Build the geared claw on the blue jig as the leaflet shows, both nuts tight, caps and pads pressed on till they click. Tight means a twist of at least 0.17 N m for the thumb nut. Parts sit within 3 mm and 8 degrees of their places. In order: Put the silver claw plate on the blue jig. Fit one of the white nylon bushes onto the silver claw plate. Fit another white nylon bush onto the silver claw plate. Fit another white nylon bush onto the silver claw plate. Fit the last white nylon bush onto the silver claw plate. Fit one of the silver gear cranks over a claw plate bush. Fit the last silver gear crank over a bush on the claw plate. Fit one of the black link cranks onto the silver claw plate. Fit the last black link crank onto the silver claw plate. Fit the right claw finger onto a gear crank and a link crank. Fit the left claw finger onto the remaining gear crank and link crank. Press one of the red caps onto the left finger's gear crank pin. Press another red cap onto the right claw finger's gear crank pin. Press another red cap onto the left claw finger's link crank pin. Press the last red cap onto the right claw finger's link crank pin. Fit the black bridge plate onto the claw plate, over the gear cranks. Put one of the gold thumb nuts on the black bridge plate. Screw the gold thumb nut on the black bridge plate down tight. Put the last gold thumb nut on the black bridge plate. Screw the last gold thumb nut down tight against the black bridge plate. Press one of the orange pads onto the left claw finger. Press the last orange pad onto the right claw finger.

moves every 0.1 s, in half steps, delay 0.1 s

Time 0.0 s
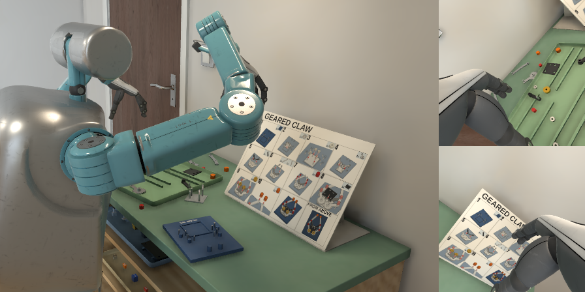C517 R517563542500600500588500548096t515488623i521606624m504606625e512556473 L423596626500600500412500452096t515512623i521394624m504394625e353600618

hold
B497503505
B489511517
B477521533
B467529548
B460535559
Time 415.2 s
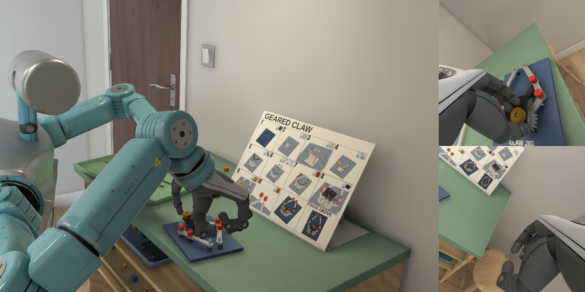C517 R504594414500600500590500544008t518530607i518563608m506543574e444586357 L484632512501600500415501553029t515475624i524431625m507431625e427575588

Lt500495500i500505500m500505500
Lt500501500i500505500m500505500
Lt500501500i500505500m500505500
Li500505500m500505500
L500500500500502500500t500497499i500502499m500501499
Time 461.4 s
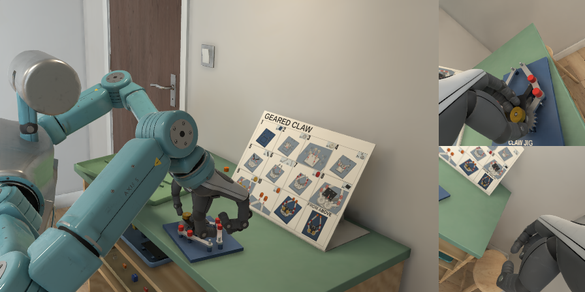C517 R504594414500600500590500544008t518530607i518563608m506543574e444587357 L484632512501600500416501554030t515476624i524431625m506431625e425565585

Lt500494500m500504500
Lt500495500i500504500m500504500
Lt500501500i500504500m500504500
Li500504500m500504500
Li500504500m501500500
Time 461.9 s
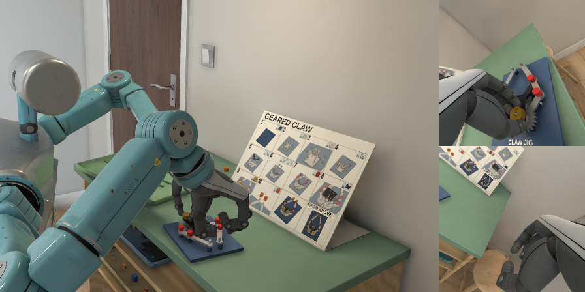C517 R504594414500600500590500544008t518530607i518563608m506543574e444586357 L484632512501600500416501554020t515471625i524435625m506436625e425565585

Lt501492498i500501499m500501499
L500500500t501484496i499505498m500505498
Lt502477493i498508497m499509496
L500500500500502500500t502482495m500508497
L501500498500510500500t502486496i499507498m500506498
L501500498500522500500
L500500500500542500500
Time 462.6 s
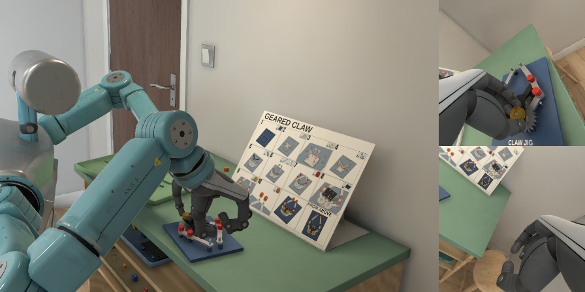C517 R504594414500600500590500544008t518530607i518563608m506543574e444586357 L484632512501600500417501555016t515469624i524437625m506438625e425566585

L500500500500560500500t501484495m499506497
L501502498500576500500t501486496m499505498e519580515
L501502498500586500500t501484495m500506497
L500502500500590500500t501482494i498509497m500507497
L500502500500592500500t501480493i498510497m500508497
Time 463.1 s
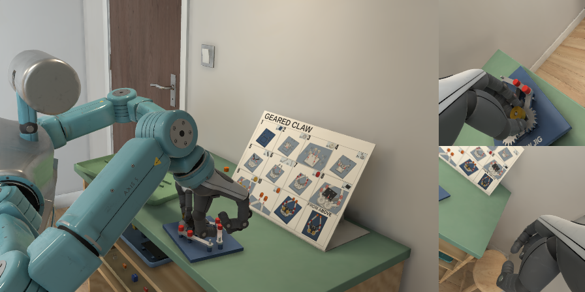C517 R504594414501600500590500544008t518530607i518563608m506543574e444586357 L484632512501600500460500592016t515469624i524437625m506439625e429581588

L498500499500592500500
L498500499500592500500e547522433
L498502499501592498500
L498500499503584499500
L498500499502552501500
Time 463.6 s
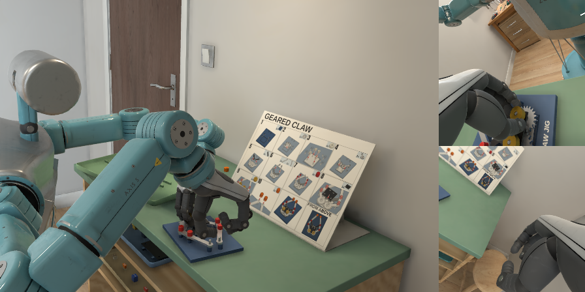C517 R504594414500600500590500544008t518530607i518563608m506543574e444586357 L484632512500600498540501592015t515469624i523437625m506439625e440590574

hold
hold
hold
hold
Lt501486496i499507498m500505498
Lt500496499i500502499m500502499
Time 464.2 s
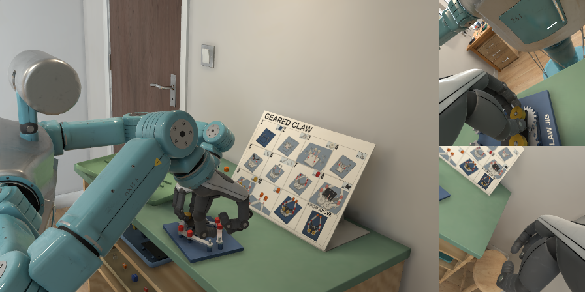C517 R504594414500600500590500544008t518530607i518563608m506543574e444586357 L484632512499600498560502580015t515469624i523437625m506439625e443591567

Lt500501500i500499500m500499500
L500500500t500501500i500498500m500498500
Lt500501500i500498500m500498500
L500500500501500498500t500501500i500497500m500497500
Lt500504499i500496500m500495500
Lt501504499m500495500
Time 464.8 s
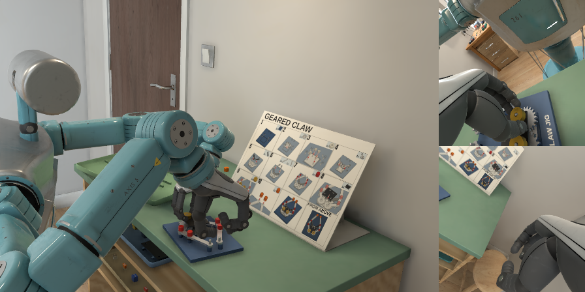C517 R504594414500600500590500544008t518530607i518563608m506543574e444586357 L484632512500600499560501580021t514472625i524435625m506437625e443591567

Lt501503500
Lm500498500
L502500501500492500500i500499500
L502498501500460500500t500499500e482492540
L499498502500426500500
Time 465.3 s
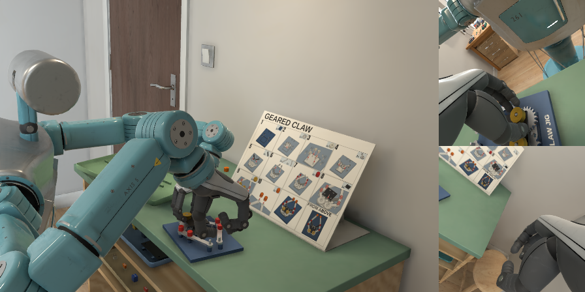C517 R504594414500600500590500544008t518530607i518563608m506543574e444586357 L484632511500600499559501580029t515476624i524432625m506432625e443591567

L498498503500410500500
L499498502500408500500e452476572
L500498500498408499500
L500498500498410499500
L498500499497412501500e460440529
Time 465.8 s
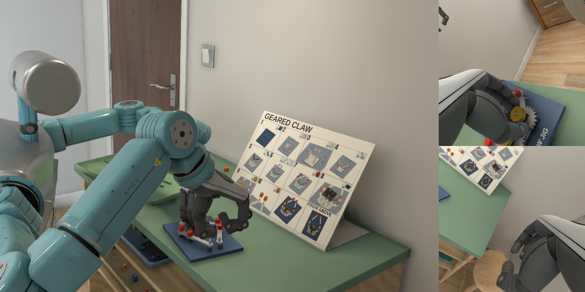C517 R504594414500600500590500544008t518530607i518563608m506543574e444587357 L484632512501600501487499599029t515475624i524431625m506431625e432585585

L498502499498416499500
L498500499498418499500
L498502499497420501500
L501500498497440501500e498468485
L501500498498470499500
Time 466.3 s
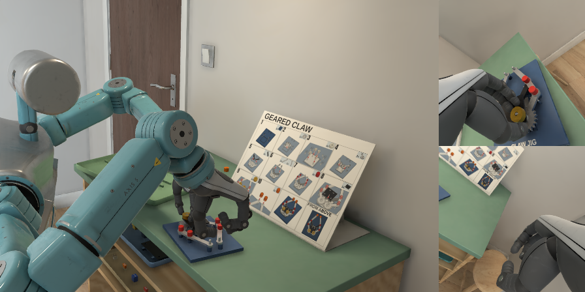C517 R504594414500600500590500544008t518530607i518563608m506543574e444586357 L484632512501600500423500563029t515475624i524431625m506431625e425569587

hold
hold
hold
Lt500497500i500502500m500502500
Lt500496500i500504500m500504500
Lt500496500
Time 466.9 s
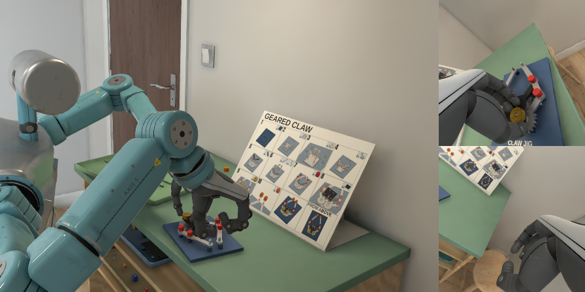C517 R504594414500600500590500544008t518530607i518563608m506543574e443586357 L484632512501600499415501553027t515474624i524432625m506432625e426568586

Lt500496500i500504500m500504500
Lt500501500i500504500m500504500
Li500504500m500504500
Li500504500m500504500
Li500499500m500504500
Lt501494499i500501499m500501499
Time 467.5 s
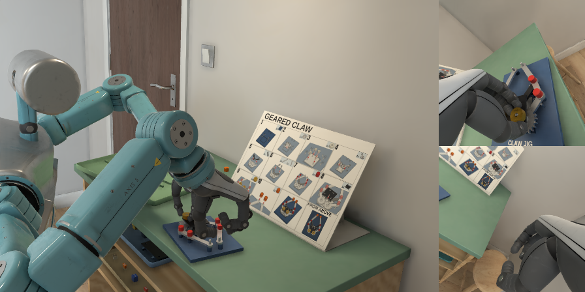C517 R504594414500600500590500544008t518530607i518563608m506543574e443586357 L484632512501600499415501553020t515474624i524437625m506439625e426568586

L499500502t501486496i499505498m500504497
Lt502481495i499508498m500507497
Lt501487497i499506499m500506498
L500498500500502500500i499507498
L500500500502510501500
L500502500502524501500
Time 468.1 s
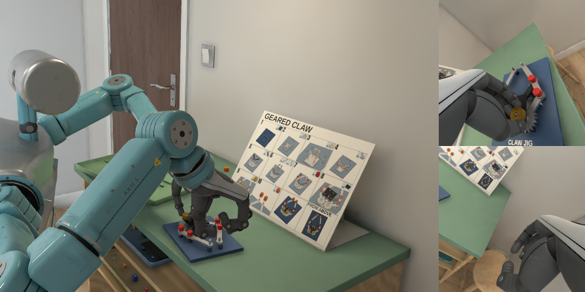C517 R504594414500600500590500544008t518530607i518563608m506543574e443586357 L484632512501600500416501554017t515470624i524438625m506439625e425568586

L500502500500542500500
L500502500500560500500
L500502500500574500500t501486496i499508498m499506497e516574512
L500502500500584500500t501484495i498509497m499507497
L500502500500590500500t502482494i498510497m500508496
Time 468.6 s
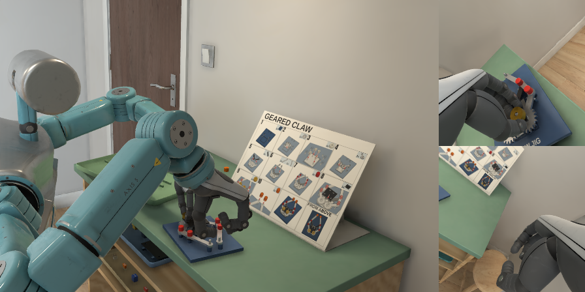C517 R504594414500600500590500544008t518530607i518563608m506543574e443586357 L484632512501600500444500583016t515470624i524438625m506439625e427578589

L500500500500592500500
L500502500500592500500
L500502500501592498500e547520433
L498500499501592498500
L498500499503586499500
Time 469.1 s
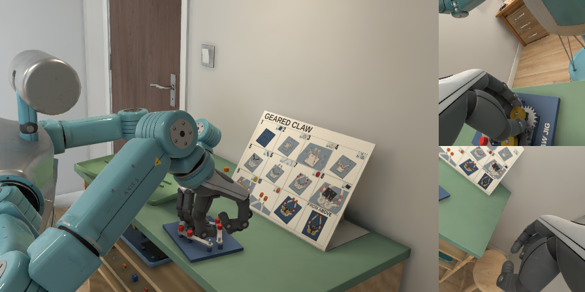C517 R504594414500600500590500544008t518530607i518563608m506543574e444586357 L484632512500600499530501595016t516469624i524438625m507440624e437591578

L497500501502556501500
L499500502
hold
L499500502501500498500
hold
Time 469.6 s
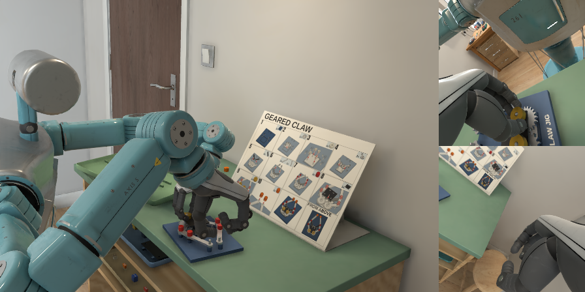C517 R504594414500600500590500544008t518530607i518563608m506543574e444586357 L484632511499600499560502580016t516470624i523438625m507440624e443592567

hold
Lt500491498i499505499m500503499
Lt501500500i500501500m500501500
Lt500501500i500499500m500499500
Lt500501500i500498500m500498500
Lt500501500i500497500m500497500
Lt500502500i500497500m500497500
Lt500504500i500497500m500496500
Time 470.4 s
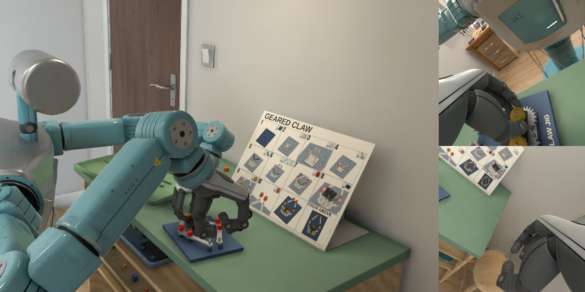C517 R504594414500600500590500544008t518530607i518563608m506543574e443586357 L484632512500600499560501580022t515473624i524435626m507437625e443592567

Lt500503500
Lt500501500i500497500m500497500
Lm500497500
L500498500500480500500
L500498500500444500500m500498501e475490555
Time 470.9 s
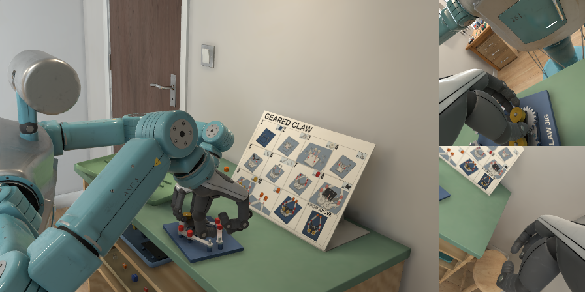C517 R504594414500600500590500544008t518530607i518563608m506543574e443586357 L484632512500600499559501581029t515475624i524431626m507432625e443592567

L500498500500418500500
L499498502500408500500
L500498500500408500500e452476569
L500498500498408499500
L500500500498410499500
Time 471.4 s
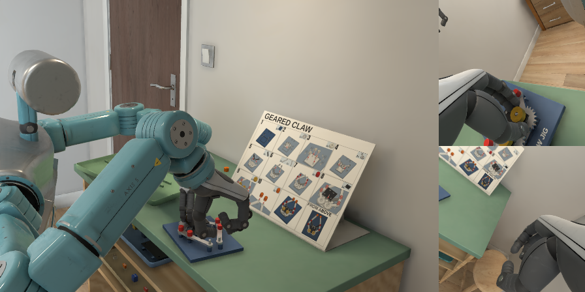C517 R504594414500600500590500544008t518530607i518563608m506543574e444586357 L484632512500600501489499599029t515475624i524431626m507431626e434588583

L498500499498412499500e466442524
L498500499498416499500
L498500499498418499500
L500500500497424501500
L501500498497450501500
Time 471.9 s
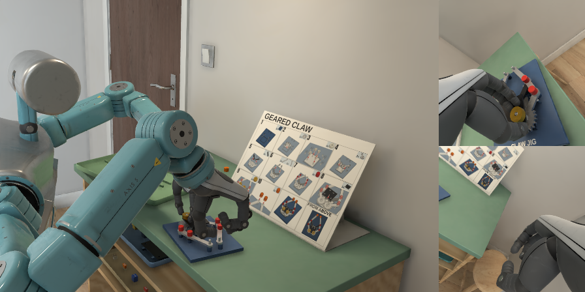C517 R504594414500600500590500544008t518530607i518563608m506543574e444586357 L484632512501600501423500564029t515475624i524431626m507431626e426574588

L501500498498480499500
hold
hold
hold
Lt500495500i500505500m500506500
hold
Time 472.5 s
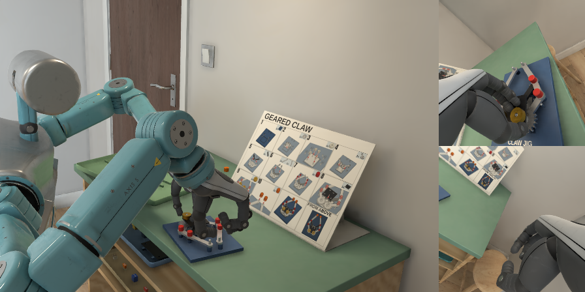C517 R504594414500600500590500544008t518530607i518563608m506543574e444586357 L484632512501600500414501551029t515475624i524431626m507431626e426571587

Li500506500m500506500
Lt500501500i500506500m500506500
Li500506500m500506500
Lt500497499i500502499m500502499
Lt501487497i499504498m499504497
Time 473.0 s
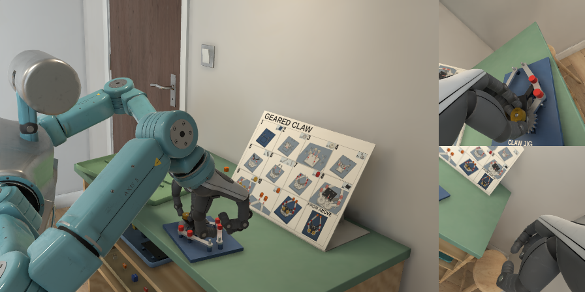C517 R504594414500600500590500544008t518530607i518563608m506543574e444586357 L484632512501600500414501551020t515474624i524439626m507439626e426571587

Lt502479494i499507497m499507496
L499500502500506500500t502478493i498509497m499509496
L500500500500514500500i498510496
L500500500500530500500t502487497i499508498m500507498
L500500500500550500500
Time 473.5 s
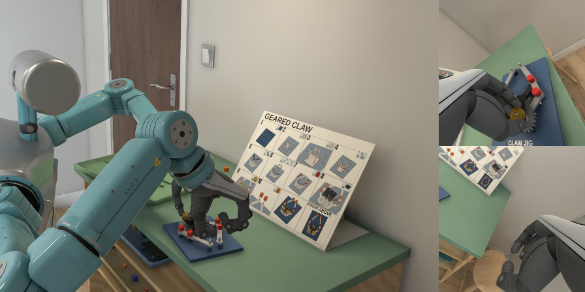C517 R504594414500600500590500544008t518530607i518563608m506543574e444586357 L484632512501600500418501558016t515470624i523438625m506439625e426571587

L500500500500566500500m500506498e509556513
L500502500500578500500t500486496m500506497
L500502500502588501500t501483495i498510497m500507497
L500502500502592501500t501481494i498511496m500508496
L500502500500594500500t501480493m499509496
